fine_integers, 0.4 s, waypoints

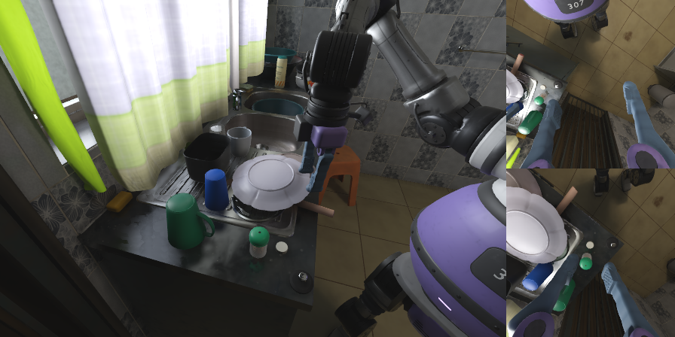R 409 -307 232, -1 -1 -100, 41 91 -1, 41. L 377 -8 355, 0 0 -100, 0 100 0, 100. Camera 693 -64 510, -42 -68 -60, -87 50 4
40940,-30746,23225,-6593,-30659,190,4071,37681,-792,35498,-28,31409,-8,10000

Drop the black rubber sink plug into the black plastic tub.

44904,-22853,9640,-11534,-29229,28,4071,37682,-786,35503,-28,31418,-20,10000
